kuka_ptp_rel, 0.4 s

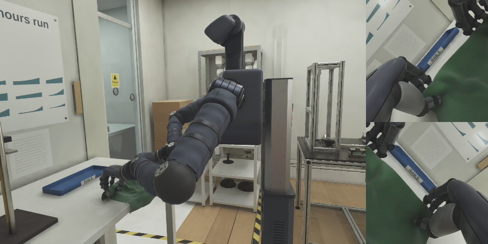R joints 68 10 -113 108 -3 -100 104, 490 27 39, 51 -11 -85, 86 10 50, 18, tips 24 29 125, 23 65 126, 3 60 127, -12 51 120, -28 54 109. L joints 23 58 -56 118 -10 -33 59, 521 181 39, 50 -10 -86, -75 45 -49, 18, tips 24 -25 125, 23 -61 127, 2 -56 126, -12 -50 122, -28 -49 109. Torso joints 786. Base. Camera 1 976 421, 26 -95 -14, -97 -26 -4

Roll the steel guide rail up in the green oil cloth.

R: PTP_REL {A1 -2.96, A2 0.91, A3 -0.23, A4 -6.25, A5 -17.63, A6 0.58, A7 -4.02}
R: GRIP(0.0)
R: SET_thumb({thumb_x -0.4, thumb_y 0.4, thumb_z 1.0})
R: SET_index({index_x -0.2, index_y -2.9, index_z 0.7})
R: SET_little({little_x -0.1, little_y -2.2, little_z 0.0})
L: PTP_REL {A1 -10.66, A2 -10.72, A3 14.13, A4 -7.14, A5 -27.48, A6 10.01, A7 11.08}
L: GRIP(0.0)
L: SET_thumb({thumb_x -1.0, thumb_y 0.2, thumb_z 1.5})
L: SET_index({index_x 0.0, index_y 1.2, index_z 0.7})
L: SET_middle({middle_x 0.1, middle_y 1.0, middle_z 1.3})
